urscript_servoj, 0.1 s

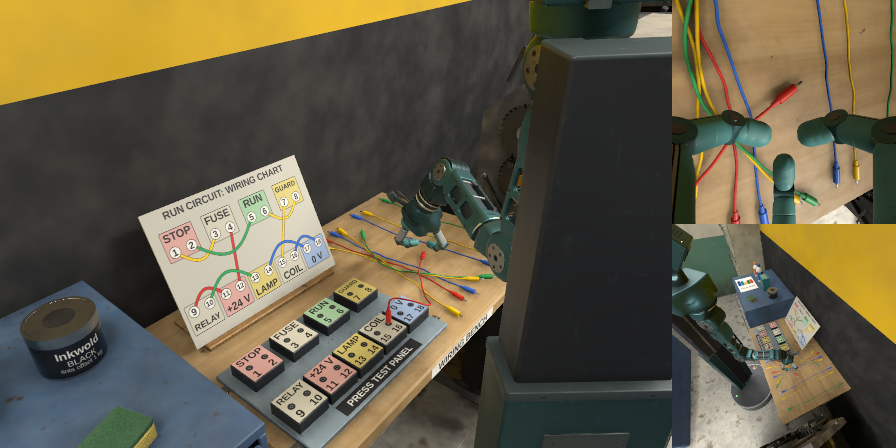R joints -17 3 105 25 -85 88, 467 131 76, 44 -13 -89, 19 -95 23, 24, tips 0 -20 136, 18 10 136, -18 10 137. Torso joints 775. Base. Camera -655 310 757, 87 3 -48, 1 -100 -4
servoj([-0.3048, 0.0528, 1.8318, 0.4392, -1.4820, 1.5366])
rq_move(213)
set_thumb([0.000, -0.020, 0.136])
set_index([0.018, 0.010, 0.136])
set_middle([-0.018, 0.010, 0.137])
set_torso([0.775])
set_base([0.000, 0.000, 0.0000])

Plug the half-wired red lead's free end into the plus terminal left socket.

servoj([-0.2842, 0.0764, 1.7443, 0.4201, -1.3851, 1.5022])
set_middle([-0.019, 0.010, 0.137])
set_base([0.000, 0.000, 0.0002])
